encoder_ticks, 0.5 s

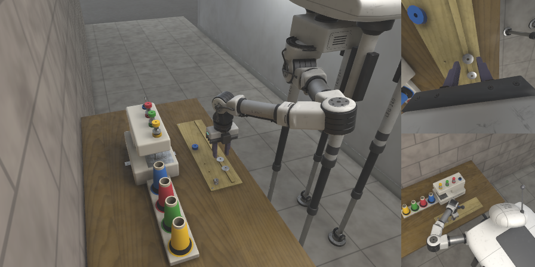R joints -77 94 101 134 95 80 33, 577 63 49, 0 0 -100, -100 0 0, 38. Torso joints 583. Base. Camera 949 869 775, -27 -77 -58, -94 33 0
1174,3112,3194,3573,3130,2953,2421,38,583,0,0,2048

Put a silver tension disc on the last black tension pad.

1180,3095,3234,3564,3169,2935,2418,38,583,0,0,2048
